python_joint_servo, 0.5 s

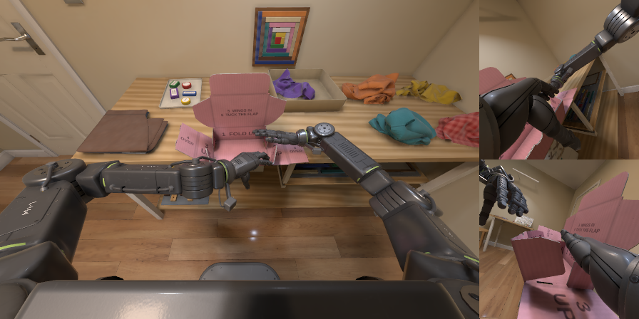R joints 47 38 -52 70 136 -67 -65, 529 -109 831, -23 67 -71, 33 74 59, 25, tips 46 87 62, 22 120 82, 3 129 86, -15 122 82, -34 103 72. L joints 64 40 -86 136 18 -48 66, 387 -56 887, 19 -44 -88, -60 65 -46, 81, tips 13 11 103, 18 -89 104, 3 -90 105, -10 -90 102, -23 -87 86. Torso joints 630. Base. Head 0 52. Camera 126 0 1293, 62 0 -79, 0 -100 0
right.servo_j([0.828, 0.665, -0.906, 1.214, 2.365, -1.175, -1.143])
right.gripper.move(0.025)
right.move_thumb(0.046, 0.087, 0.062)
right.move_index(0.022, 0.120, 0.082)
right.move_middle(0.003, 0.129, 0.086)
right.move_ring(-0.015, 0.122, 0.082)
right.move_little(-0.034, 0.103, 0.072)
left.servo_j([1.122, 0.696, -1.502, 2.369, 0.310, -0.842, 1.145])
left.gripper.move(0.081)
left.move_thumb(0.013, 0.011, 0.103)
left.move_index(0.018, -0.089, 0.104)
left.move_middle(0.003, -0.090, 0.105)
left.move_ring(-0.010, -0.090, 0.102)
left.move_little(-0.023, -0.087, 0.086)
torso.move(0.630)
base.move(0.000, 0.000, 0.000)
head.move(0.000, 0.907)

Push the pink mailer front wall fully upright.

right.servo_j([0.833, 0.652, -0.920, 1.183, 2.366, -1.187, -1.115])
right.move_thumb(0.047, 0.088, 0.063)
right.move_middle(0.003, 0.129, 0.085)
right.move_ring(-0.015, 0.121, 0.082)
right.move_little(-0.039, 0.096, 0.078)
left.servo_j([0.574, 0.568, -1.431, 2.214, -0.556, -0.840, 1.443])
left.gripper.move(0.080)
left.move_ring(-0.010, -0.089, 0.102)
left.move_little(-0.023, -0.088, 0.086)
torso.move(0.629)
